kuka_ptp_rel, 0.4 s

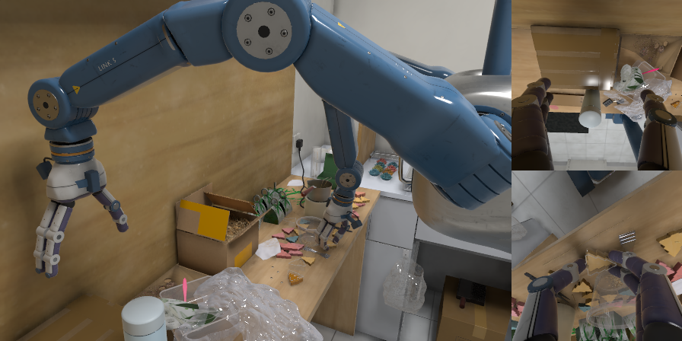R joints 118 -13 130 4 23 -55, 393 -215 20, 18 -9 -98, 46 89 0, 30, tips 0 -23 145, 12 25 146, -12 24 146. L joints 133 24 65 -17 -65 78, 627 422 278, 1 0 -100, -1 -100 0, 126, tips 0 75 146, 12 -74 147, -12 -74 147. Torso joints 737. Camera 125 786 607, 44 -83 -34, -89 -47 1

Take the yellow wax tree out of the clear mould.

R: PTP_REL {A1 9.71, A2 -0.22, A3 4.59, A4 -17.11, A5 -7.69, A6 15.71}
R: GRIP(15.2)
R: SET_thumb({thumb_x 0.0, thumb_y -2.7, thumb_z 1.1})
R: SET_index({index_x 0.0, index_y 1.5, index_z 0.2})
R: SET_middle({middle_x 0.0, middle_y 1.7, middle_z 0.2})
L: PTP_REL {A1 3.93, A2 0.22, A3 6.42, A4 2.73, A5 4.12, A6 -3.78}
L: GRIP(95.7)
L: SET_thumb({thumb_x 0.0, thumb_y -11.1, thumb_z 0.0})
L: SET_index({index_x 0.0, index_y 15.4, index_z 0.0})
L: SET_middle({middle_x 0.0, middle_y 15.4, middle_z 0.0})
